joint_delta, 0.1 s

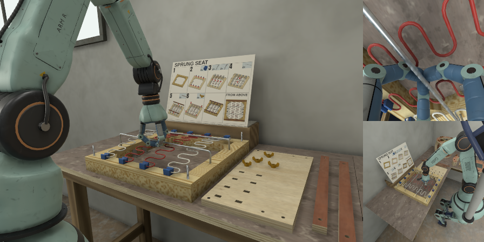R joints -9 9 122 -9 37 76, 373 44 59, 4 -6 -100, 50 -86 7, 0, tips 0 -8 131, 7 4 130, -6 4 131. Torso joints 152. Base. Camera -200 -458 283, 81 56 -18, 56 -83 -4

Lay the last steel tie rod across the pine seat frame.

R500500500500500501518t500491502i507504502m492505501 B500500500
